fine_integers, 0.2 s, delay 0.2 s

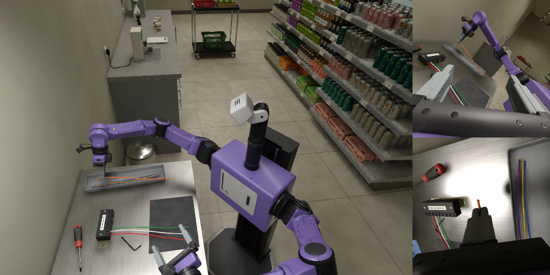R 509 -491 144, 28 19 -94, -50 -81 -31, 3. L 513 30 271, -26 -96 -7, -89 21 40, 94. Base. Camera 741 411 1044, -55 -55 -63, -71 70 2
50941,-49083,14382,-27374,8126,-3161,251,51308,3022,27123,12777,-11006,6864,9400,0,0,0

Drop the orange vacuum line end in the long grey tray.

50453,-59011,12330,-28599,7792,-3390,0,51304,3034,27125,12773,-11010,6862,9400,0,1,0
